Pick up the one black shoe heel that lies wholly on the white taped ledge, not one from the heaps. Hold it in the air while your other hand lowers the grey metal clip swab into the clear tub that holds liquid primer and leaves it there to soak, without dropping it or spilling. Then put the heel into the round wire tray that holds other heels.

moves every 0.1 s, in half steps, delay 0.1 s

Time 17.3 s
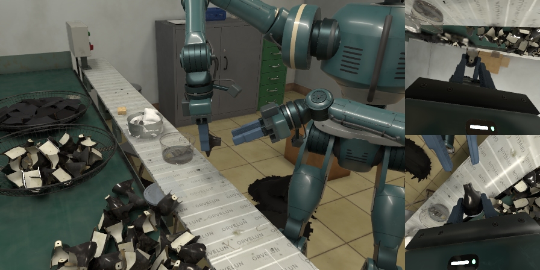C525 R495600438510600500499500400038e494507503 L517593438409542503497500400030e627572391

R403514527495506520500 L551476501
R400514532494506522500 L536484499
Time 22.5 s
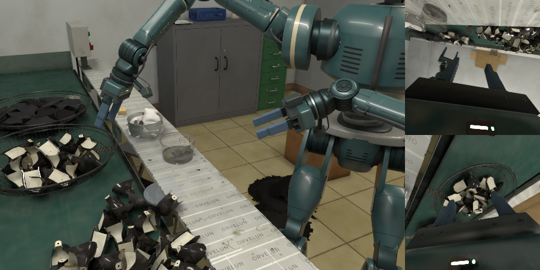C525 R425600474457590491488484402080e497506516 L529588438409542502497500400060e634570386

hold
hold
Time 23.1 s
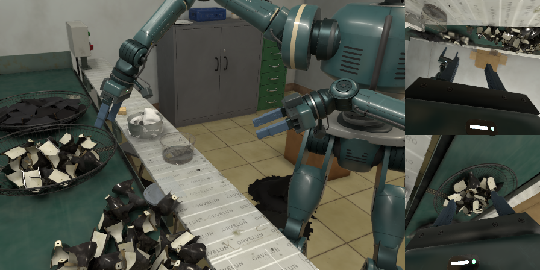C525 R425600474457590491488485402080e497506516 L529588438409542502497500400060e634570386

hold
hold
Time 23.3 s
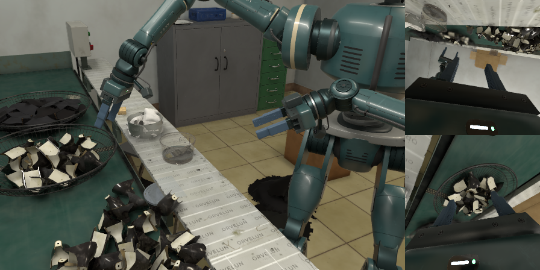C525 R425600474457590491488485402080e497506516 L529588438409542502497500400060e634570386

done
